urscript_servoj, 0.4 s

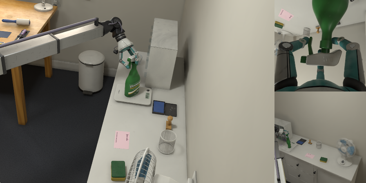R joints -5 266 266 -49 -90 22, 1037 -105 1064, 7 -75 -65, 94 -17 29, 50, tips 0 -41 146, 35 22 146, -15 10 144. Torso joints 745. Camera -68 -1303 2077, 56 58 -60, 77 -63 11
servoj([-0.0823, 0.266, 0.266, -0.8579, -1.5633, 0.3897])
rq_move(164)
set_thumb([0.000, -0.041, 0.146])
set_index([0.035, 0.022, 0.146])
set_middle([-0.015, 0.010, 0.144])
set_torso([0.745])

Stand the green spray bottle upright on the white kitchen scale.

servoj([-0.0822, 0.266, 0.266, -0.8534, -1.5613, 0.3918])
rq_move(191)
set_thumb([0.000, -0.036, 0.146])
set_index([0.026, 0.017, 0.144])
set_middle([-0.012, 0.010, 0.144])
set_torso([0.748])
